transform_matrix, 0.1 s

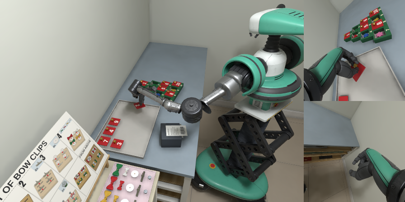R 363 -385 344, 0 0 -100, 100 -1 0, 10, tips 15 29 124, 15 65 126, 6 44 74, -10 40 66, -22 39 59. L 456 536 99, -1 0 -100, -79 61 1, 8, tips 14 -35 124, 24 -57 125, 6 -58 125, -11 -43 56, -22 -42 51. Base. Camera -377 1042 928, 63 -44 -64, -58 -81 0
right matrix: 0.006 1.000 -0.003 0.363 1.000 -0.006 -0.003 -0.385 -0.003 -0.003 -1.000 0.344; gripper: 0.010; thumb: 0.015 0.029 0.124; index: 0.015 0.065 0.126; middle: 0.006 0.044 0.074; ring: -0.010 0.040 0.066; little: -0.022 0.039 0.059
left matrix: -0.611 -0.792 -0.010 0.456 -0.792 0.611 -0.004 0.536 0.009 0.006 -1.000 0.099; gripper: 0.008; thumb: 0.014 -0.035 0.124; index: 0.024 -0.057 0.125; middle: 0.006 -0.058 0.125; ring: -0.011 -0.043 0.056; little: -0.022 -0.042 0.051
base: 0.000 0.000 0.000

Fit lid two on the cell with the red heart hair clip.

right matrix: 0.007 1.000 -0.003 0.364 1.000 -0.007 -0.002 -0.385 -0.002 -0.003 -1.000 0.344; gripper: 0.011; little: -0.021 0.040 0.059
left matrix: -0.464 -0.886 -0.010 0.470 -0.886 0.464 -0.005 0.521 0.009 0.006 -1.000 0.102; gripper: 0.000; thumb: 0.015 -0.044 0.121; index: 0.023 -0.051 0.123; middle: 0.006 -0.054 0.123
